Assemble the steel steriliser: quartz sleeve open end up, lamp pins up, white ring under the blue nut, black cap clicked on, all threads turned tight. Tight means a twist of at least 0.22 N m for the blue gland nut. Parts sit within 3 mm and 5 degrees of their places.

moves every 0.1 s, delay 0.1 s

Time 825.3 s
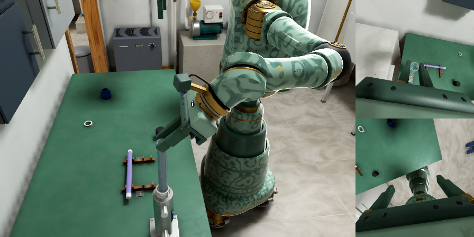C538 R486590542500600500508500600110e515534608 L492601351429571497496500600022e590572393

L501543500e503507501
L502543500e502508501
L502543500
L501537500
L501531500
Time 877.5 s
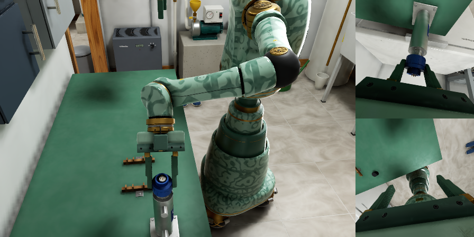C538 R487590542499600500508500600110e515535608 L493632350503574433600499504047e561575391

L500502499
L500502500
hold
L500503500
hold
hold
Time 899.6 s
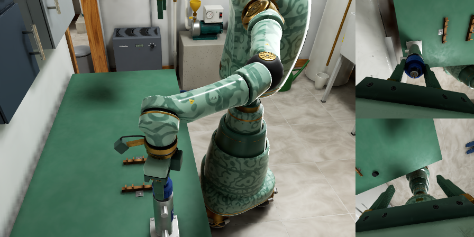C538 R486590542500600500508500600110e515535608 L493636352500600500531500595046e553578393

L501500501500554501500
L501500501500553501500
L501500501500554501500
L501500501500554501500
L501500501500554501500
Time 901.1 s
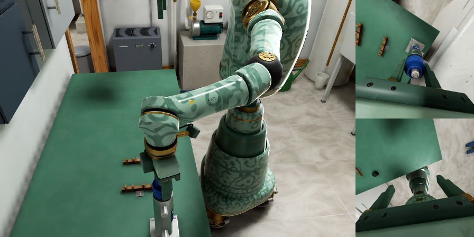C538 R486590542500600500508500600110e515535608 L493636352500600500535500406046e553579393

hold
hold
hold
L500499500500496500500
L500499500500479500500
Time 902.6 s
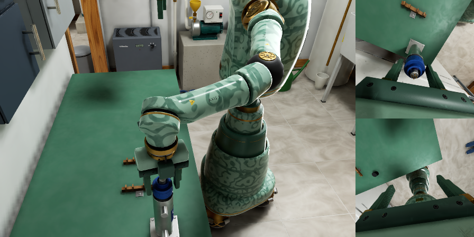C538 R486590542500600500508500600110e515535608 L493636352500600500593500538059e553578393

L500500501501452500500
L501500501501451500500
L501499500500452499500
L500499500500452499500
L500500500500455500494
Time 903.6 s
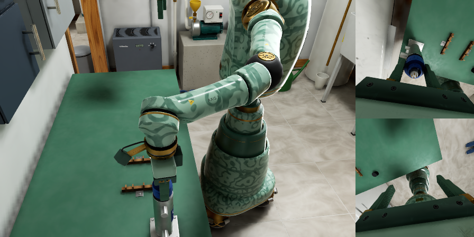C538 R486590542500600500508500600110e515535608 L493636352500600500482500598048e553579393

hold
hold
L501499501500504500500
L501499501500521501500
L500499501500540501500
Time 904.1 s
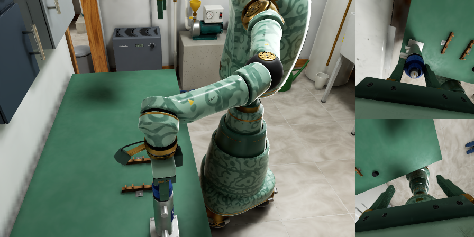C538 R486590542500600500508500600110e515535608 L493636352500600500488500599047e553578393

L501499501500548500500
L501499501500549500500
L501499501500550500500
L501499501500550501500
L501499501500550501500
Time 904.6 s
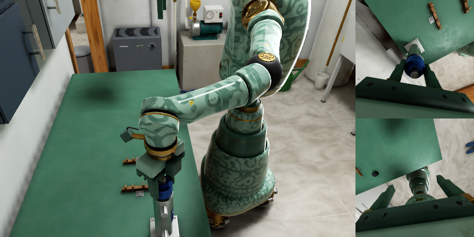C538 R486590542500600500508500600110e515535608 L493636352500600500570500571047e553579393

L501499501500550501500
L501499501499549501500
L501499501499549501500
L501499501500550501500
L501499501500550501500e501495499
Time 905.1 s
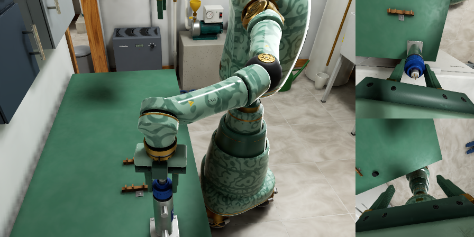C538 R486590542500600500508500600110e515535608 L493636352501600500599499486047e553579393

L501499501500550501500
L501499501500548501500
L501499501501542501500
L501499500500535500500
L500499500500527501504
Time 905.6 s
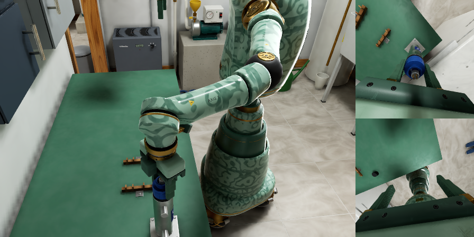C538 R486590542500600500508500600110e515535608 L494636352501600500555500416047e553579393

L500499500500523501500
L501499501500520501500
L501500501500516500504
L501500501501509500500
hold
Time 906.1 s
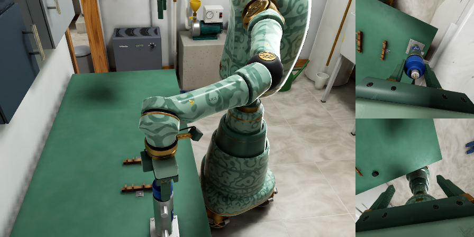C538 R486590542499600500508500600110e515534608 L494636352500600500523500403047e553579393

hold
hold
L499500500500501500504
hold
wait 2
L500500500500501501527
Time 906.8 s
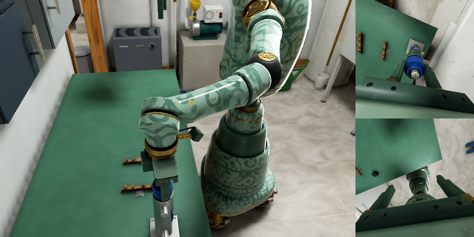C538 R486590542499600500508500600110e515534608 L494636352501600500522500402047e553579393

hold
L500499500
hold
hold
hold
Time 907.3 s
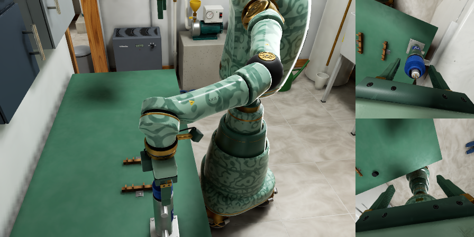C538 R486590542499600500508500600110e515534608 L493636352500600500521500402074e553579393

L500489500
L500477502
L500467512500502500500
L499463525500504500500
L498475542500505499500
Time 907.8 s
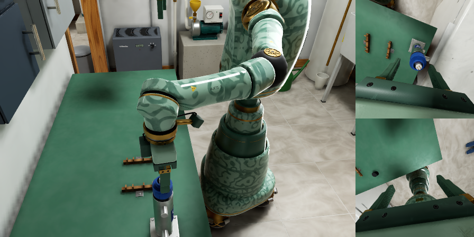C538 R486590542500600500508500600110e515534608 L493626355499600500519500402074e555576392

L497493556500506499497
L497508562501507499500
L497516562502508500500
L497522559502508500500
L498526559502508499496
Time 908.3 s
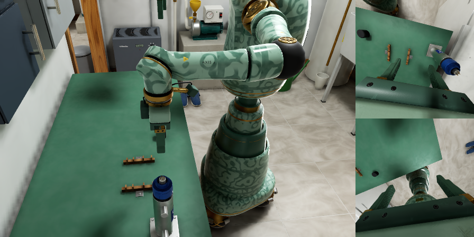C538 R486590542500600500508500600110e515534608 L490626385500600499507499400071e563569391

L497527558501508500500
L497527558501507500500
L497527558501507500500
L497527557501507500500
L497527557501508500500
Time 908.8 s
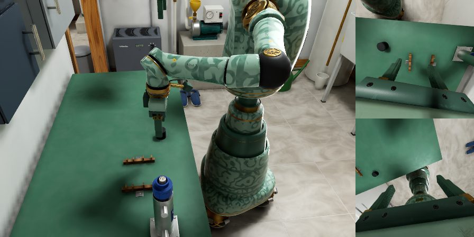C538 R486590542500600500508500600110e515534608 L488641417500600499493499400067e557576392

L497526557501508500500
L497526555500507500500
L497528552500506500500e472531518
L497531543501505500500
L498533533501503500500
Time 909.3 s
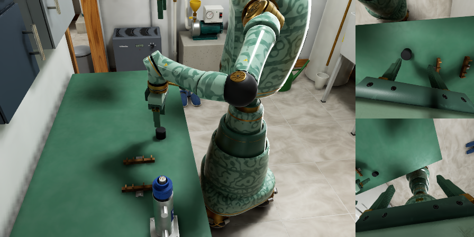C538 R486590542499600500508500600110e515534608 L486657446500600500479500402067e542594399

L500528520
L501519510
L501509504
hold
hold
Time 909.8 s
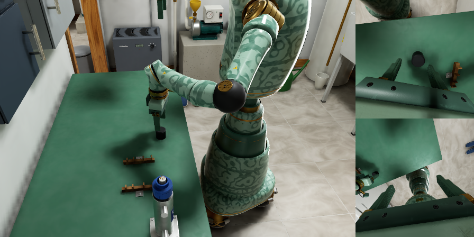C538 R486590542499600500508500600110e515534608 L485668454500600500478500403067e537603405

hold
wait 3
L500504495
L501509491500500501500
L501517493
L501522497
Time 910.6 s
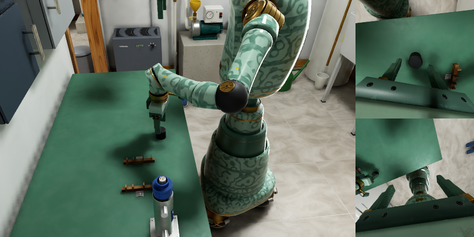C538 R486590542500600500508500600110e515534608 L486671452500600500478500402067e539603404

L500520500
L500513500
L500506500
hold
hold
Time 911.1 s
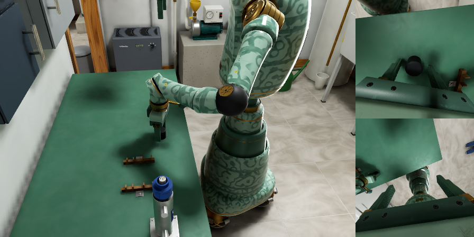C538 R486590542500600500508500600110e515534608 L486678451500600500478500403067e540607406

L501499500499500500460
L501500500499500500460
L500500500500500500460
L500499500500500500490
L500499500500500500490
L501500500500500500490
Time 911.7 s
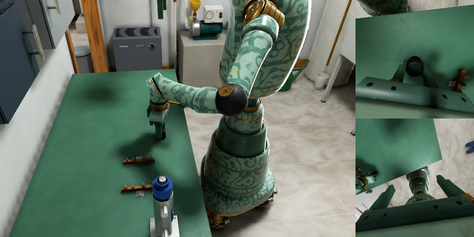C538 R486590542500600500508500600110e515534608 L486678451500600500478499403039e539607406

hold
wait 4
L500491500
L500481499
L500468494500496500500
L501459485500490500500
